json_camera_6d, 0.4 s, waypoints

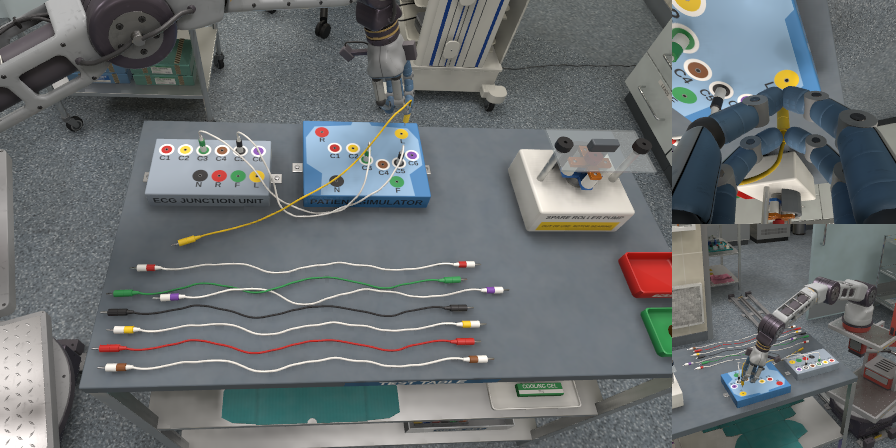R 125 -239 943, 27 61 74, 30 -79 54, 0, tips 18 -6 146, 18 5 147, -18 8 147, -18 -9 147. Base. Camera 767, 8 -54 -84
{"arm": {"position": [0.125, -0.239, 0.943], "rotation": [-0.914, -0.074, 0.399, 0.300, -0.785, 0.541], "gripper": 0.000, "thumb": [0.018, -0.006, 0.146], "index": [0.018, 0.005, 0.147], "middle": [-0.018, 0.008, 0.147], "ring": [-0.018, -0.009, 0.147]}, "base": [0.000, 0.000, 0.000]}

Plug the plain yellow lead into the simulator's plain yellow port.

{"arm": {"position": [0.126, -0.239, 0.946], "rotation": [-0.914, -0.080, 0.397, 0.301, -0.790, 0.534], "gripper": 0.000, "thumb": [0.018, 0.003, 0.142], "index": [0.018, -0.009, 0.140], "middle": [-0.018, -0.009, 0.140], "ring": [-0.018, 0.005, 0.141]}, "base": [0.000, 0.000, 0.000]}
